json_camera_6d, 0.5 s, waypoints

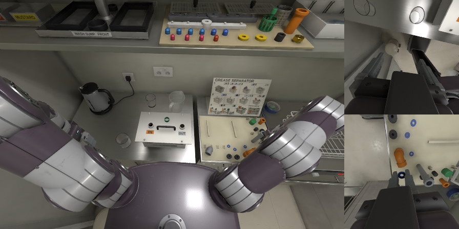R 537 181 790, 1 55 83, -12 -83 55, 20. L -391 122 575, 0 55 83, 100 2 -2, 94. Base. Camera 904, 0 -56 -83
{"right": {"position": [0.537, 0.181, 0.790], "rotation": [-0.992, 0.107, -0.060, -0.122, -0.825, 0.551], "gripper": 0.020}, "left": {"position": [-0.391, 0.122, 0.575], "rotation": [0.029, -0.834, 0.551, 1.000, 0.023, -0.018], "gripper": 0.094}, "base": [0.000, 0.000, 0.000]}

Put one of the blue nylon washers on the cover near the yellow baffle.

{"right": {"position": [0.365, 0.089, 0.786], "rotation": [-0.992, 0.103, -0.068, -0.123, -0.825, 0.552], "gripper": 0.000}, "left": {"position": [-0.392, 0.122, 0.576], "rotation": [0.029, -0.834, 0.550, 1.000, 0.022, -0.019], "gripper": 0.094}, "base": [0.000, 0.000, 0.000]}
